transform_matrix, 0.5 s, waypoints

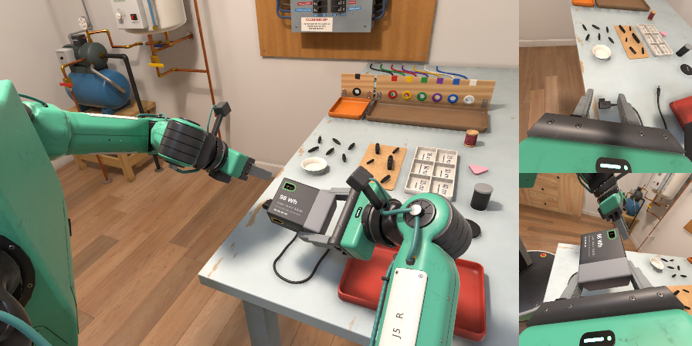R 525 -89 120, -26 89 -39, 78 42 45, 75. L 518 122 108, 74 14 -65, 22 -97 4, 46. Camera 245 -489 527, 35 77 -54, 88 -47 -10
right matrix: -0.565 0.784 -0.257 0.525 0.187 0.424 0.886 -0.089 0.804 0.453 -0.386 0.120; gripper: 0.075
left matrix: 0.631 0.223 0.743 0.518 0.176 -0.974 0.143 0.122 0.756 0.040 -0.654 0.108; gripper: 0.046

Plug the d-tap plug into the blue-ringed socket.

right matrix: -0.633 0.752 -0.183 0.552 0.104 0.317 0.943 -0.113 0.767 0.578 -0.279 0.140; gripper: 0.065
left matrix: 0.644 0.362 0.673 0.510 0.253 -0.932 0.259 0.102 0.722 0.003 -0.692 0.048
